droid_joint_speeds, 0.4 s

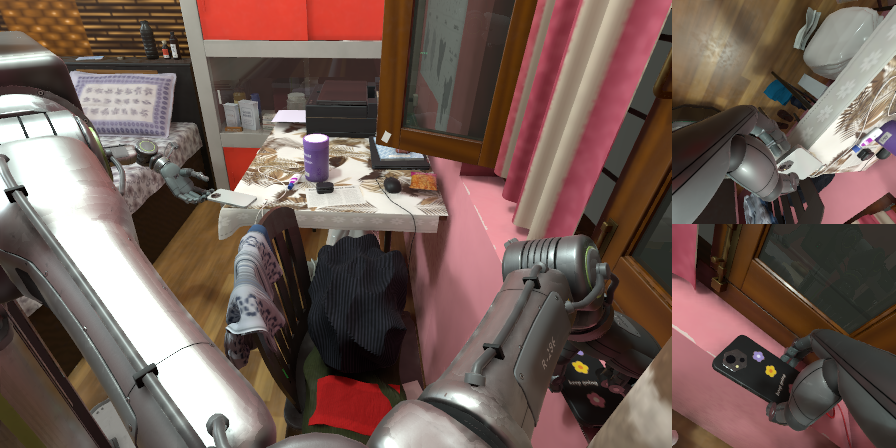R joints -2 79 100 47 -66 57, 529 -731 939, 3 -2 -100, 76 -65 4, 72, tips 19 19 148, 28 109 149, 8 109 149, -12 51 67, -26 50 61. L joints -7 50 86 107 -64 89, 498 461 789, 44 -90 5, -12 0 99, 37, tips 18 -28 148, 25 -83 149, 4 -83 149, -15 -84 145, -33 -86 130. Torso joints 718. Camera 72 -736 1400, 55 63 -55, 75 -66 0

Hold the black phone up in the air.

[0.02, -0.04, 0.42, -0.62, -0.09, 0.43, 0.50, 0.000, 0.000, 0.000, 0.000, 0.000, 0.000, 0.000, 0.000, 0.000, 0.000, 0.000, 0.000, 0.000, 0.000, 0.000, -0.09, 0.28, 0.22, 0.31, -0.23, -0.16, 0.67, 0.000, 0.000, 0.000, 0.000, 0.000, 0.000, 0.000, 0.000, 0.000, 0.000, 0.000, 0.000, 0.000, 0.000, 0.000, 0.000]
